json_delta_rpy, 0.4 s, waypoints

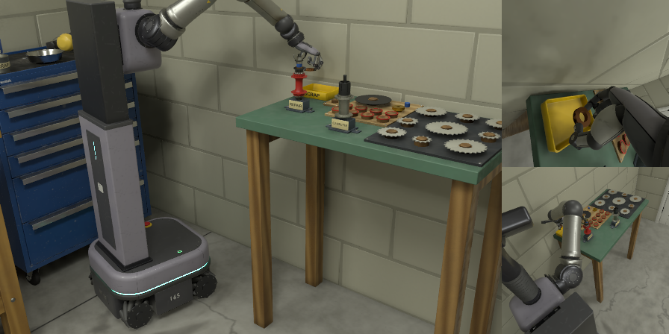R 547 -400 950, 0 0 -100, 71 -70 0, 16, tips 13 18 91, 14 56 93, 5 38 53, -9 36 47. Base. Camera -811 -1860 1390, 55 75 -38, 80 -60 -3

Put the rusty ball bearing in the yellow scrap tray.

{"arm": {"position": {"x": 6.1, "y": -31.3, "z": -29.4}, "rotation": {"roll": -0.3, "pitch": -0.1, "yaw": 0.0}, "grip": 0.01, "thumb": {"thumb_x": -0.5, "thumb_y": 3.0, "thumb_z": -1.5}, "index": {"index_x": 2.0, "index_y": -10.0, "index_z": -5.0}, "middle": {"middle_x": 0.0, "middle_y": 0.0, "middle_z": -0.1}, "ring": {"ring_x": 0.0, "ring_y": 0.1, "ring_z": 0.0}}, "base": {"forward": 0.0, "left": -0.1, "turn_left": 0.0}}
